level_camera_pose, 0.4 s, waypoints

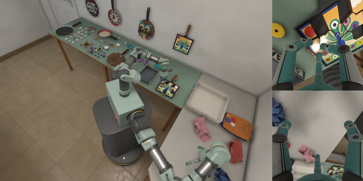R 447 924 149, 0 100 0, -68 0 73, 142, tips 0 -82 147, 71 41 147, -71 41 147. L 348 1085 943, 14 98 -13, 81 -19 -56, 30, tips 0 16 142, 26 -8 146, -25 -8 146. Base. Camera 1128, 4 80 60, 100 -5 0
R612731287500600500432500573142t500500500i500500500m500500500 L587771486514598487581481444030t500500500i500500500m500500500 B500500500

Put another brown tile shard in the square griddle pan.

L587772486506599490582490444015i482503494m517503494
